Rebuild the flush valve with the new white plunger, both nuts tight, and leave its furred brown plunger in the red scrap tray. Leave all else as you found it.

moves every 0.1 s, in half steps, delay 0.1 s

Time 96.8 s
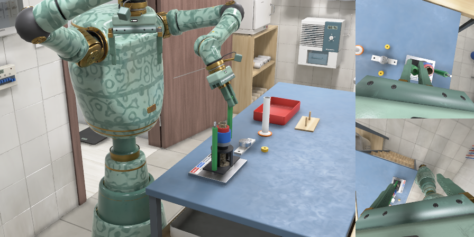C522 R469572535500600500400500496110e403545536 L545626607542588476450499413017e550561684

L500404500
L500404500
L500404500
L501414502
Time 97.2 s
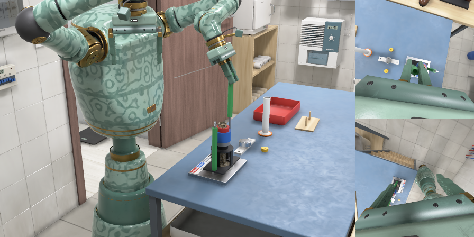C522 R469572535500600500400500496110e403545536 L545605607542588476450500413017e547548687

L501430502500498500500
L506450506500496500500
L513472515500496500500
L528486529500494500500
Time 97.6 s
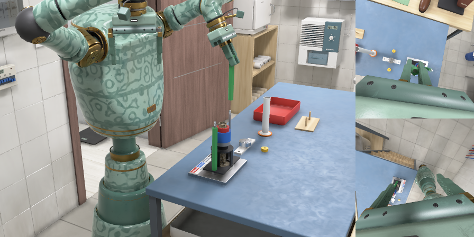C522 R469572535500600500400500496110e403545536 L546592608542588476452500412017e544540689

L544496545502492499500
L562498562500490500500
L577498578500488500500
L587500588500486500500
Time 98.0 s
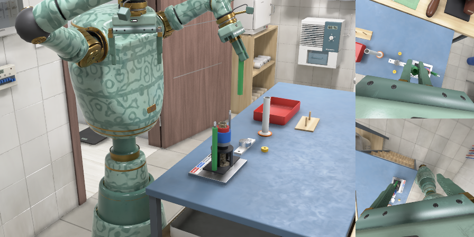C522 R469572535500600500400500496110e403545536 L557591619543588479457499410017e547540698

L590502591502486499500
L591504593502486499500
L590510591499486498500
L590520591499486498500
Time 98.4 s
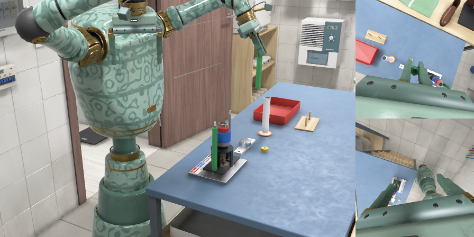C522 R469572535500600500400500496110e403545536 L577591639545588484467500406017e550545717

L587532590502486499500
L584542586502484499500
L581550583500484500500
L581556581500486500500
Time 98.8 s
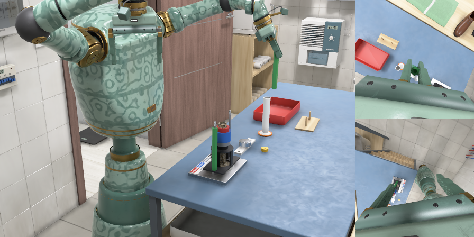C522 R469572535500600500400500496110e403545536 L596599658547588489478500403017e551554731

L579560582499486498500
L578562580499486498500
L578564580499486498500
L577564578500486500500
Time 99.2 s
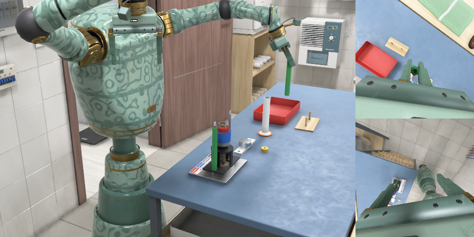C522 R469572535500600500400500496110e403545536 L613613675547588494488500401017e550564740

L577562578500486500500
L577562578499486498500
L577562578499486498500
L574560575499488498500
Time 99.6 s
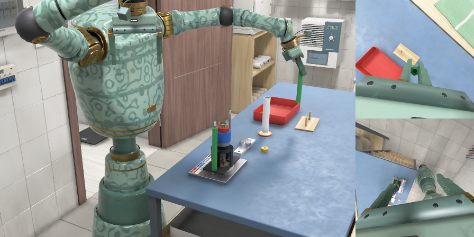C522 R469572535500600500400500496110e403545536 L630627693548588499498500400017e550571741

L570554568499488498500
L558544555501490497500e512520465
L543532541501492497500
L526518523
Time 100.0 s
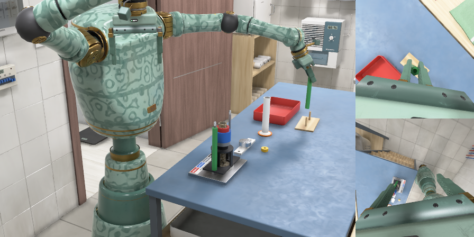C522 R469572535500600500400500496110e403545536 L644638707548588504507500400017e553578736

L511506507
hold
hold
hold
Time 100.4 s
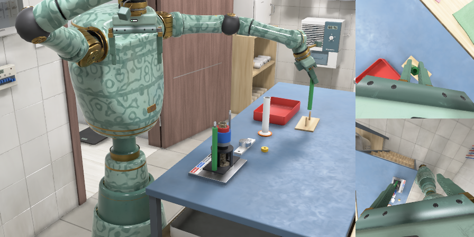C522 R469572535500600500400500496110e403545536 L646640710548587504508500400017e553579733

hold
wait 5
L501500497
L503500495498500501500
L503500495
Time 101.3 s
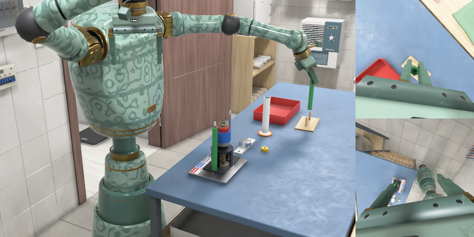C522 R469572535500600500400500496110e403545536 L646640709548587504508500400017e554579732

L502504499
L500508500
L498510501
L498510501
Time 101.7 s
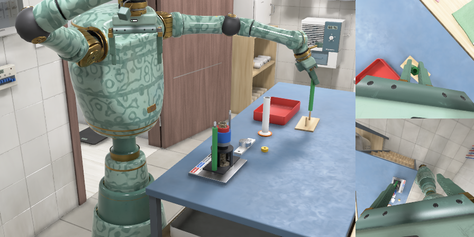C522 R469572535500600500400500496110e403545536 L647641708548588503508499400017e554580731

L498508501
L500508500
L500508500
L500506500
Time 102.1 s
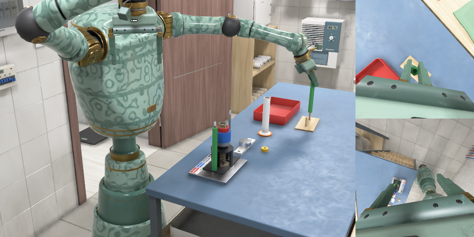C522 R469572535500600500400500496110e403545536 L647643709548588503508500400017e554581731

hold
hold
hold
L498518501
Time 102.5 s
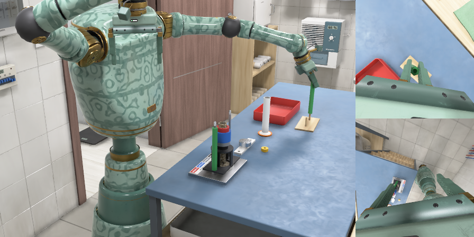C522 R469572535500600500400500496110e403545536 L647644708548588503508500400017e554582730

L498536501
L500540500
L500530500
L498516501
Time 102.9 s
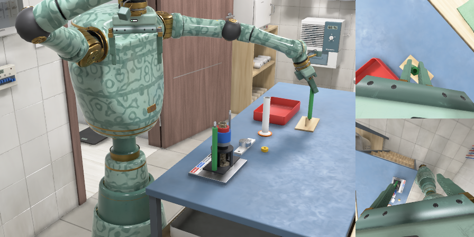C522 R469572535500600500400500496110e403545536 L647651708548588503508499400017e554585729

hold
hold
L500500500
hold
